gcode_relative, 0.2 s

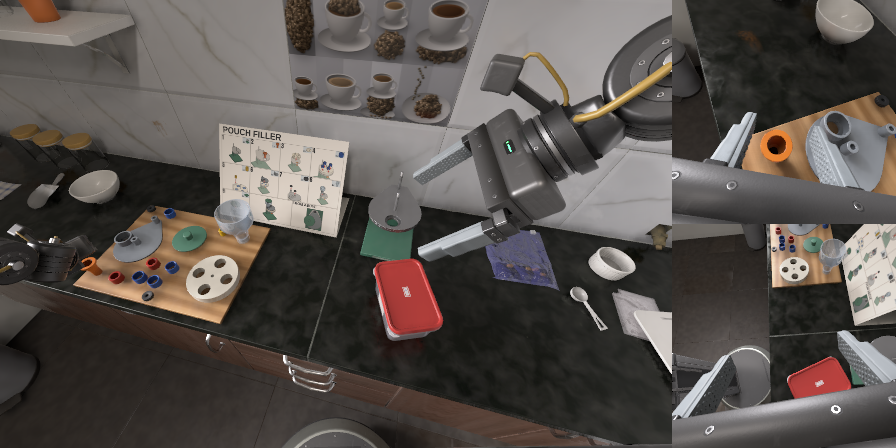R 364 -118 466, 15 62 -77, 99 -13 9, 110. L 563 684 113, 56 53 -63, 69 -72 0, 58. Base. Camera 129 -1 708, 66 -1 -75, -1 -100 0

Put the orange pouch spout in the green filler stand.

T2 G91 G1 X-0.2 Y0.6 Z-24.1
